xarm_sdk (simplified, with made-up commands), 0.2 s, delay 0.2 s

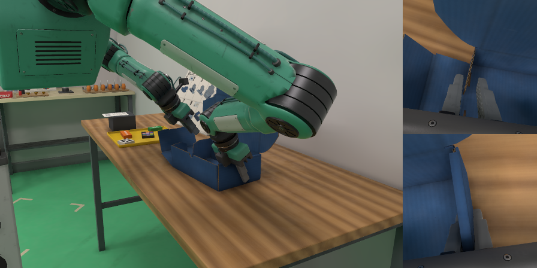R 521 -128 24, 47 1 -88, 3 -100 0, 10. L 508 120 116, 65 3 -76, 3 -100 -1, 19. Base. Camera -100 -846 392, 54 81 -25, 83 -55 0
right.set_servo_cartesian([521.4, -127.6, 24.5, 179.8, -27.8, 1.8])
right.set_gripper_position(80)
left.set_servo_cartesian([507.6, 120.0, 116.4, -179.3, -40.8, 1.2])
left.set_gripper_position(150)
base.move(0.0, 0.0, 0.0)

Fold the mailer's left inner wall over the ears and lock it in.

right.set_servo_cartesian([523.3, -127.7, 4.4, 179.8, -29.8, 1.8])
right.set_gripper_position(71)
left.set_servo_cartesian([500.9, 131.4, 132.1, -179.2, -23.5, 1.2])
left.set_gripper_position(96)
base.move(0.0, -0.1, 0.0)
